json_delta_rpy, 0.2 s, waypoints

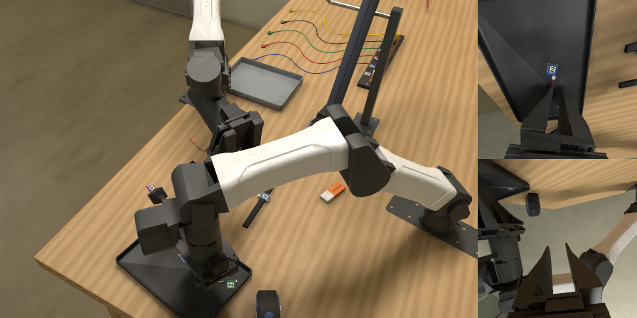R 310 4 947, 31 91 -29, -95 30 -6, 29. L 435 -22 826, -3 3 -100, -95 30 4, 15. Camera 721 296 1544, -54 -42 -73, -62 79 0

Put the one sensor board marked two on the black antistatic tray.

{"right": {"position": {"x": 0.0, "y": 0.0, "z": 0.1}}, "left": {"position": {"x": -14.3, "y": 19.2, "z": 27.7}, "rotation": {"roll": -0.5, "pitch": -0.6, "yaw": 0.1}}}
